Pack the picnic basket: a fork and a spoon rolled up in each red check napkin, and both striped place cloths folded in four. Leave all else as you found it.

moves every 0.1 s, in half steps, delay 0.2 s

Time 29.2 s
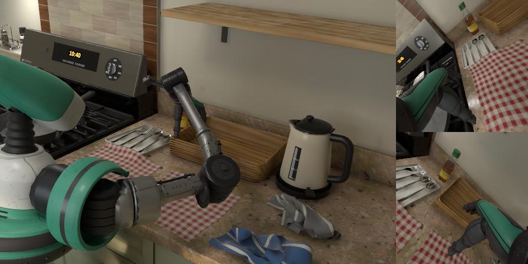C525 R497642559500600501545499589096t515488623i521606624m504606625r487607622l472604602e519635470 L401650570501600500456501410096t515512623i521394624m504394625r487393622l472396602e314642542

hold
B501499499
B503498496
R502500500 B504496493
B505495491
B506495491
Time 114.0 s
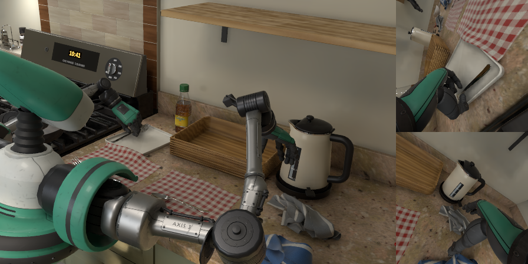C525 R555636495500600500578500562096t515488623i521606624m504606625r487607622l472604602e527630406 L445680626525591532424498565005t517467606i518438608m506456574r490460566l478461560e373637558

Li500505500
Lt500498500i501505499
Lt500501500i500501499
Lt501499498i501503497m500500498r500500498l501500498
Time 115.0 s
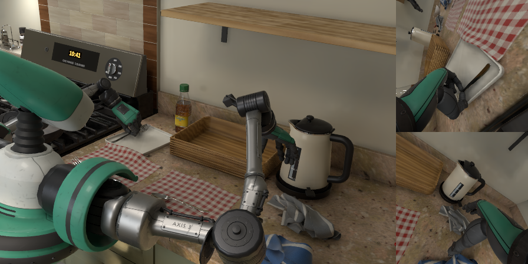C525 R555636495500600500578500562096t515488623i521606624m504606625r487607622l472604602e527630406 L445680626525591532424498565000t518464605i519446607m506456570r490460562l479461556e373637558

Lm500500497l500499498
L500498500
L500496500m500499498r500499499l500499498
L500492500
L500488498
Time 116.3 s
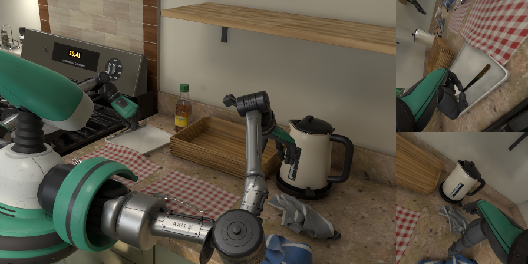C525 R555636495500600500578500562096t515488623i521606624m504606625r487607622l472604602e527630406 L444673625525591532424498565000t518464606i519446607m506455565r490458558l478459552e371634559

L496474493
L496476493
L497480495
L497486496
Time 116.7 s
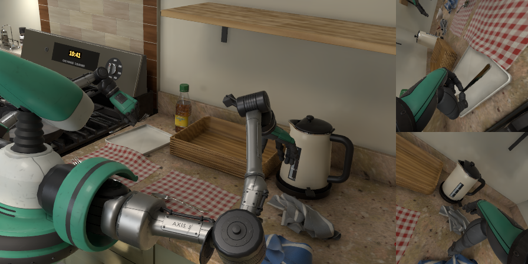C525 R555636495500600500578500562096t515488623i521606624m504606625r487607622l472604602e527630406 L444668623525591532424498565000t518464606i519446607m506455565r490458558l478459552e368632559

hold
hold
L500498500
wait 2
L501498496
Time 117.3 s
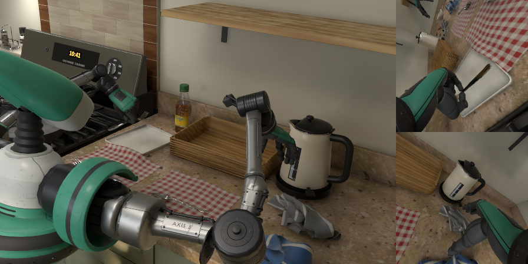C525 R555636495500600500578500562096t515488623i521606624m504606625r487607622l472604602e527630406 L443665623525591532424498565000t518464606i519446607m506455565r490458558l478459552e367631559

L502498489500496500500
L504498481500490500500
L507496472500486500500
L508496460500482498500
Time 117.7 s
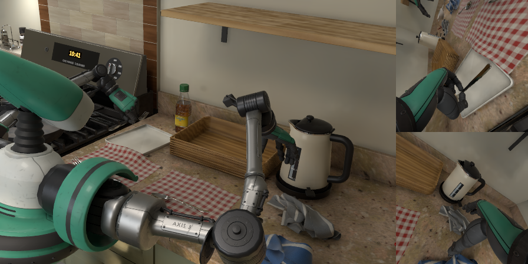C525 R555636495500600500578500562096t515488623i521606624m504606625r487607622l472604602e527630406 L444665621524591533423498563000t518464606i519446607m506455565r490458558l478459552e365632559

L510494451500478498500e440496496
L513494442500474500500e443488493
L515492436500472498500
L517490433500472498500
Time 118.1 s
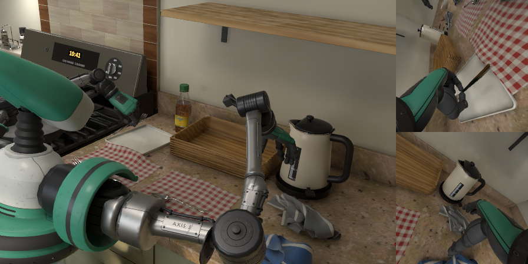C525 R555636495500600500578500562096t515488623i521606624m504606625r487607622l472604602e527630406 L446664611518591537413498549000t518464606i519446607m506455565r490458558l478459552e351631559

L517492435498470498500
L517492435498470498500
L515494436498470498500
L515492436500470500500
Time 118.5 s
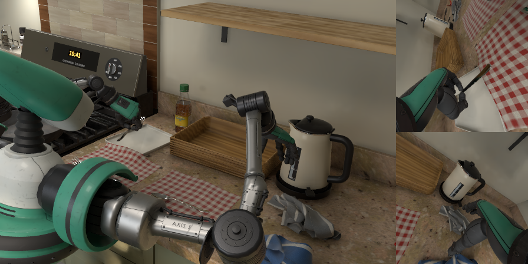C525 R555636495500600500578500562096t515488623i521606624m504606625r487607622l472604602e527630406 L449663599512591539405499531000t518464606i519446607m506455565r490458558l478459552e345629557

L517492435500470500500e502472498
L520492437500470500500
L520494439498470500500
L522494438498472500500
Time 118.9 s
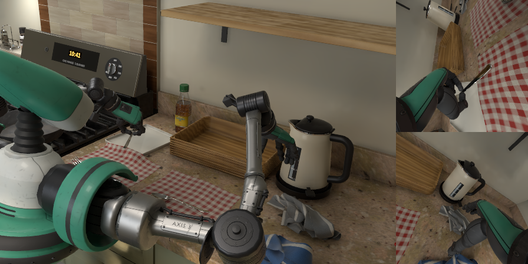C525 R555636495500600500578500562096t515488623i521606624m504606625r487607622l472604602e527630406 L452662585504591541400500510000t518464606i519446607m506455565r490458558l478459552e343625557

L526496439500472500500
L530498439500470500500
L532498438500470500500
L535498440500472500500
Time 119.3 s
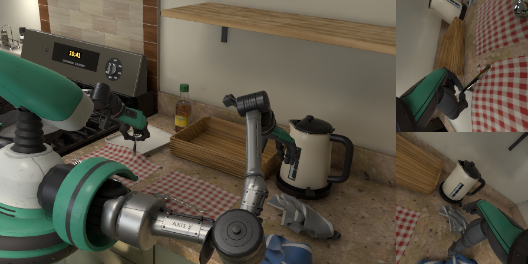C525 R555636495500600500578500562096t515488623i521606624m504606625r487607622l472604602e527630406 L456661572495591541401500488000t518464606i519446607m506455565r490458558l478459552e349621557

L537498441500472500500e573478499
L537500441500470500500e580476494
L537500441500470500500e582478489
L537498441500472500500e584478483
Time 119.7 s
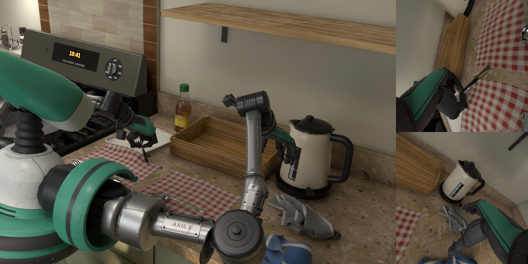C525 R555636495500600500578500562096t515488623i521606624m504606625r487607622l472604602e527630406 L463661559487591538405500467000t518464606i519446607m506455565r490458558l478459552e362617558

L535502442500472502500
L537498441500472500500
L537500441500472500500
L537498441500472502500
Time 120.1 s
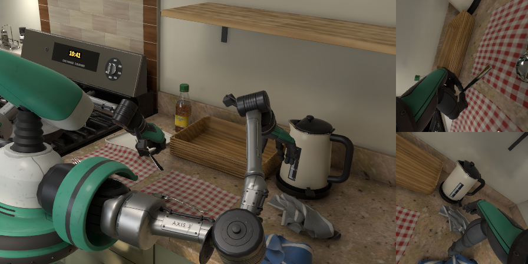C525 R555636495500600500578500562096t515488623i521606624m504606625r487607622l472604602e527629406 L471661547479591535415500448000t518464606i519446607m506455565r490458558l478459552e380613554

L537498441500472502500
L537498441502472500500
L535500444502472500500e573498450
L535502444500472500500e567498447
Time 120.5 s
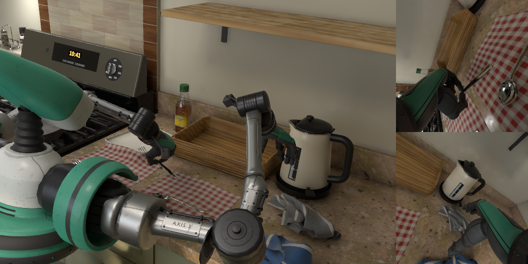C525 R555636495500600500578500562096t515488623i521606624m504606625r487607622l472604602e527629406 L478661534472591529428500431000t518464606i519446607m506455565r490458558l478459552e397612547

L534502446500474500500
L531504451500478500500
L526508458500482500500
L519514465500486500500
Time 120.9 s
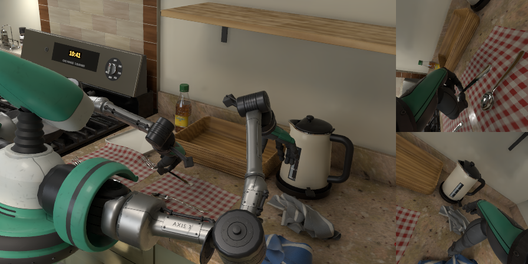C525 R555636495500600500578500562096t515488623i521606624m504606625r487607622l472604602e527630406 L485662522467591524443500418000t518464606i519446607m506455565r490458558l478459552e412612536

L515520472500490500500
L510524482500494500500
L507526486
L506526489
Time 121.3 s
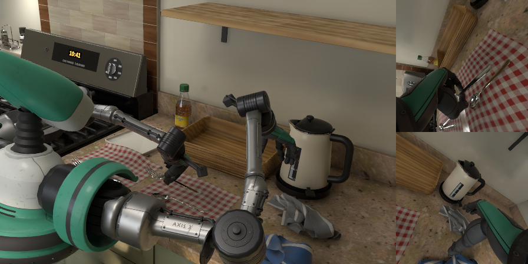C525 R555636495500600500578500562096t515488623i521606624m504606625r487607622l472604602e527630406 L489665515464591520451500413000t518464606i519446607m506455565r490458558l478459552e420615527

L504524491t500496498i500503499r500499500l500499500
L503520493
L503516495
L502510498
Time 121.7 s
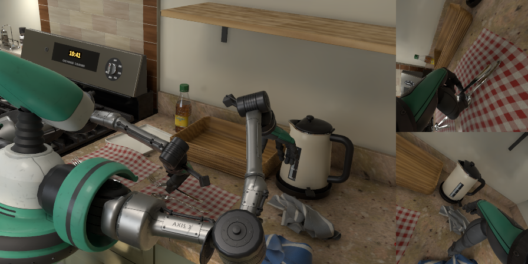C525 R555636495500600500578500562096t515488623i521606624m504606625r487607622l472604602e527630406 L491671512464591520451500413000t517464606i519446608m506455565r490458558l478459552e422618525

L502504498
hold
hold
hold
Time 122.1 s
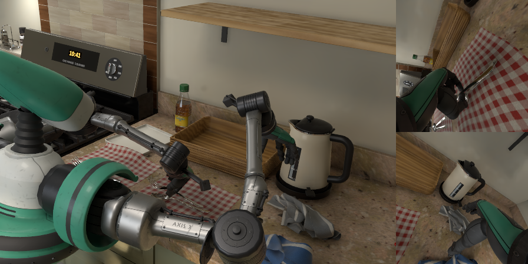C525 R555636495500600500578500562096t515488623i521606624m504606625r487607622l472604602e527630406 L491673512464591520451500413000t517463605i519446608m506455565r490458558l478458552e423619525

L498502500
L498506500500500498500
L498508500
L498510500498500498500e498498502
L498512500497500496500
L498512502
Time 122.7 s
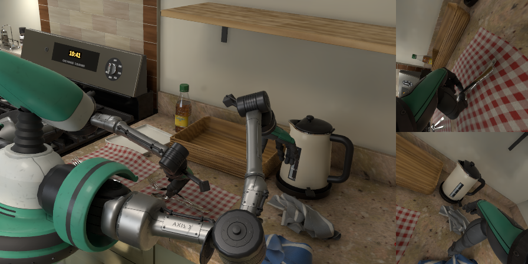C525 R555636495500600500578500562096t515488623i521606624m504606625r487607622l472604602e527630406 L491674512465592520451500413000t517463605i519446608m506455565r490458558l478458552e423620525

L500510500500500498500
L500506500500500498500
L500504500
hold
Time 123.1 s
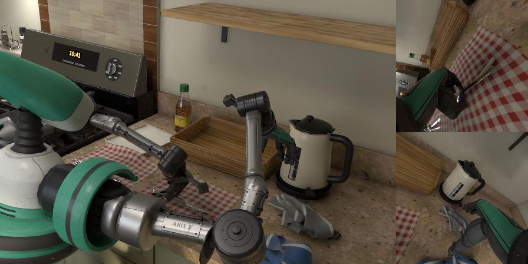C525 R555636495500600500578500562096t515488623i521606624m504606625r487607622l472604602e527630406 L491677512467592519451500413000t517463605i519446608m506455565r490458558l478458552e422620526

hold
hold
Lt500498499i500502499
Lt500501500i500501500
Li500499500
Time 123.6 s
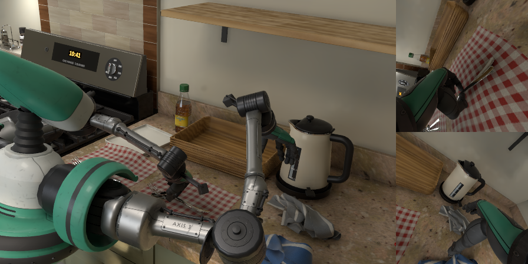C525 R555636495500600500578500562096t515488623i521606624m504606625r487607622l472604602e527630406 L491677512467593518451500413000t517463605i519446608m506455565r490458558l478458552e422621526

Lt500502500i500498500
Lt500502500i500497500
Lt500507501i499490500m500500502r500502503l500501502
Lt500509501i498487499m500501507r500502504l501503503
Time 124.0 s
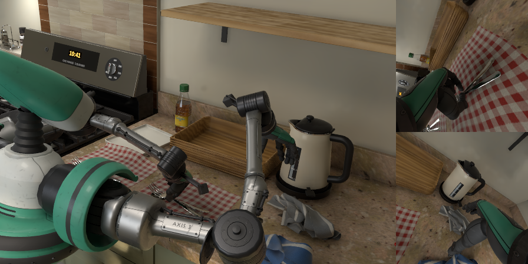C525 R555636495500600500578500562096t515488623i521606624m504606625r487607622l472604602e527630406 L491677512467593519451500413000t517465605i519445608m506455565r490458558l478458552e422621526

Lt500508501m500501507r500501503l500501503
Lt500504500i499495500m500500506r500500502l500500502
Lm500500503r500500502l500500502
Lm500500502r500500502
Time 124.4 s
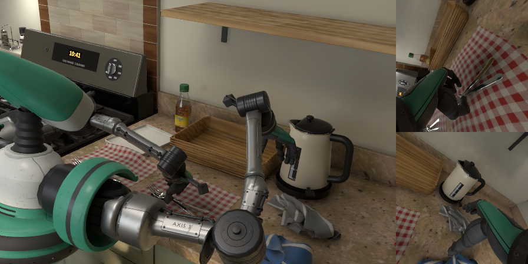C525 R555636495500600500578500562096t515488623i521606624m504606625r487607622l472604602e527630406 L491677512467593519451500413015t517474606i517432607m506456571r490459561l478460555e422621526

Lr500500502l501500502
Lm500500501r500500502
Lr500500502l500500502
Lr500500502
L500496500l500500501
L500492500l501500501
L500486500
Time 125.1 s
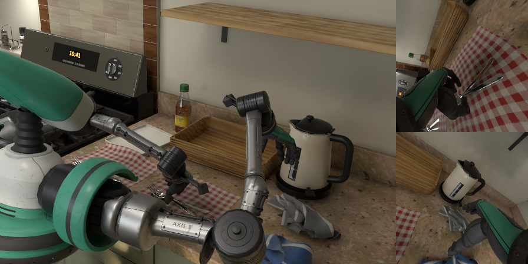C525 R555636495500600500578500562096t515488623i521606624m504606625r487607622l472604602e527630406 L491677512467593519451500413016t517475606i517431608m506456574r490459565l478461559e422621526

L500478502
L500468502
L500462502
L497460507t500501500i500499500
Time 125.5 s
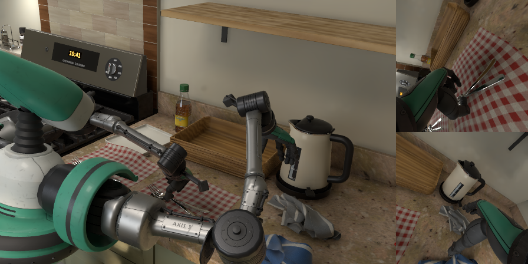C525 R555636495500600500578500562096t515488623i521606624m504606625r487607622l472604602e527630406 L491674512467593519451500413016t517475606i517431608m506456574r490459566l479461560e422619526

L489460517498502498500
L475462530497504495500t500502500i500498500
L458468543494506491500e444476556
L444472556492508489500t499504500i499497500e424470567
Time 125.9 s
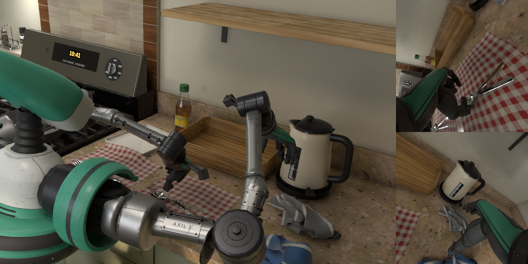C525 R555636495500600500578500562096t515488623i521606624m504606625r487607622l472604602e527630406 L490666514468593518451500413017t517475606i517431608m506456574r490459566l479461560e420616528

L436472564491510487500e404462569
Re500502502 L432472567491510487500t499504500i499496499e392464563
L432474567489510486500e387482558
L432476567489510488500t500504501i500496500e384500552
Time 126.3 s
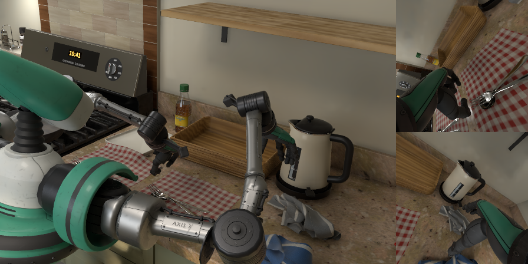C525 R555636495500600500578500562096t515488623i521606624m504606625r487607622l472604602e527629405 L480660525476596515446500416022t516479606i517428608m506456574r490459566l479461560e404610542

L433472569491510487500
L436476564491508487500t500504501i500497501
L442478557492508489500
L454482544494506491500t499502501i499498501
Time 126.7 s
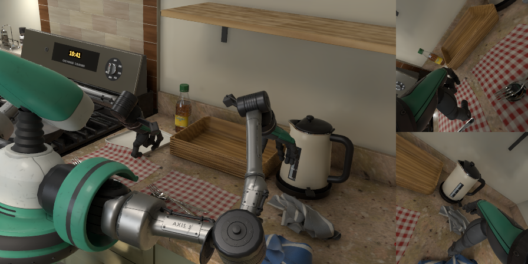C525 R555636495500600500578500562096t515488623i521606624m504606625r487607622l472604602e527630406 L466655540487599510439500421028t516483607i516424608m506456574r490459566l479461560e379608553

L470490531495504495500
L485494517
L495496507500502500500
L498498500
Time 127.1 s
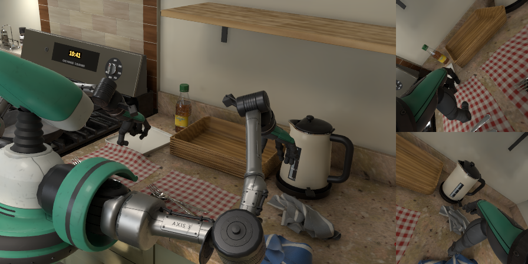C525 R555636495500600500578500562096t515488623i521606624m504606625r487607622l472604602e527630406 L457651549495600505435500424032t516485608i516421609m506456574r490459566l479461560e362612557

L500500498500500500500
hold
B496500499
B485499495
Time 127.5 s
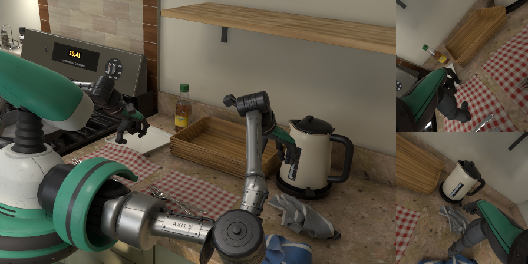C525 R555636495500600500578500562096t515488623i521606624m504606625r487607622l472604602e527630406 L456651550495600505435500424032t515486608i516421609m506456574r490459566l479461560e361613557

B469499491
B456498487
B448498485
B446498484
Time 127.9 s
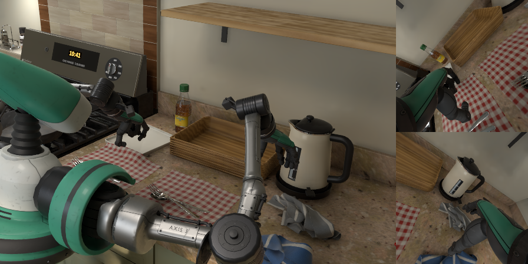C525 R554637489500600499579501561096t515488623i521606624m504606625r487607622l472604602e523630398 L455652546494600504434499425032t515486608i516421609m506456574r490459566l479461560e359613551

B450499485
B459499488
B473499492
B488500497
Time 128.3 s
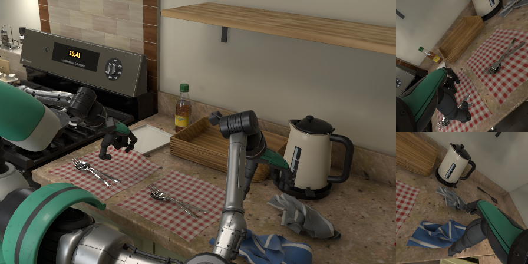C525 R544635459500600501582499557096t515488623i521606624m504606625r487607622l472604602e511630373 L449650521495600506430501428032t515486608i516421609m506456574r490459566l479461560e354613534

hold
hold
hold
hold
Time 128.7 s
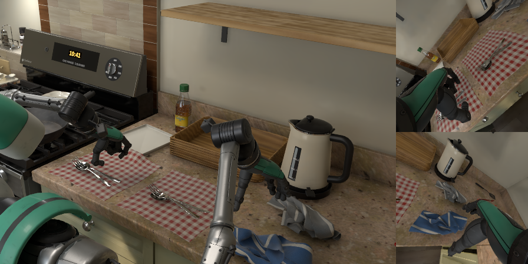C525 R541636452500600500583500556096t515488623i521606624m504606625r487607622l472604602e507630366 L446650515495600505429500429032t515486608i516421609m506456574r490459566l479461560e352613528

hold
hold
hold
hold
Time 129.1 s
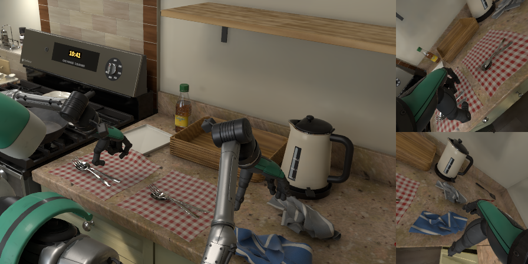C525 R541636452500600500583500556096t515488623i521606624m504606625r487607622l472604602e507630366 L446650515495600505429500429032t515486608i516421609m506456574r490459566l479461560e352613528

hold
hold
Lt501501501i500498502m500500501
Lt501505508i500492510m499499513r500501505l500501501
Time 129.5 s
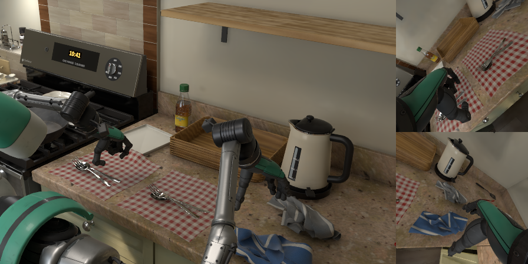C525 R542636453500600500583500556096t515488623i521606624m504606625r487607622l472604602e507630366 L447651515495600505430500429032t515486608i516421609m506456574r490459566l479461560e352613528

Lt503514514i502483515m498485535r499497529l501503516
Lt498521513i503476511m498455547r497469552l499489540
Lt498519507i505484505m499447535r498444548l493455545
Lt501512501i504493500m500456514r499438523l492434524
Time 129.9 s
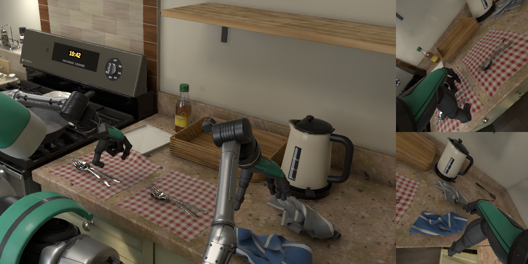C525 R542636453500600500583500556096t515488623i521606624m504606625r487607622l472604602e507630366 L446651515495600505430500429044t517492617i516411620m505455591r490461576l479463564e352613528

Lt500504499m500477501r500467504l495452503
Lt499502499m500489499r500484498l499476493
Ll500492496
hold
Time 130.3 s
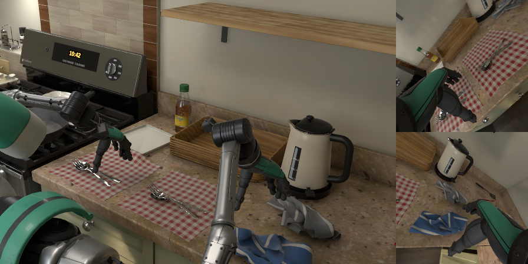C525 R541636452500600500583500556096t515488623i521606624m504606625r487607622l472604602e507630366 L446651515495600505429500429096t517511623i521394624m504398626r488399623l472404606e352613528

Lt500501500
hold
hold
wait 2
R496502503500498500500m500499500 L500500500t500499500i500501500m500501500
